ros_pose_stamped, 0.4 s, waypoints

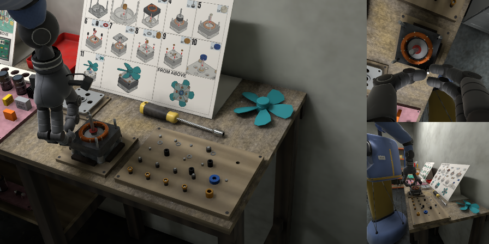R 554 -1 50, 0 -1 -100, -31 -95 1, 2, tips 0 -14 159, 15 12 160, -15 8 159. Camera 787 -917 766, 2 79 -62, 99 -9 -7
pose: {position: {x: 0.5536, y: -0.0013, z: 0.0502}, orientation: {x: 0.988, y: -0.156, z: -0.001, w: 0.003}}
gripper: {position: 0.0017}
thumb: {thumb_x: 0.0000, thumb_y: -0.0142, thumb_z: 0.1593}
index: {index_x: 0.0152, index_y: 0.0119, index_z: 0.1604}
middle: {middle_x: -0.0152, middle_y: 0.0082, middle_z: 0.1588}

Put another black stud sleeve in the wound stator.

pose: {position: {x: 0.5539, y: -0.0013, z: 0.0507}, orientation: {x: 0.988, y: -0.156, z: -0.001, w: 0.003}}
gripper: {position: 0.0124}
thumb: {thumb_x: 0.0000, thumb_y: -0.0188, thumb_z: 0.1592}
index: {index_x: 0.0152, index_y: 0.0172, index_z: 0.1607}
middle: {middle_x: -0.0152, middle_y: 0.0154, middle_z: 0.1599}
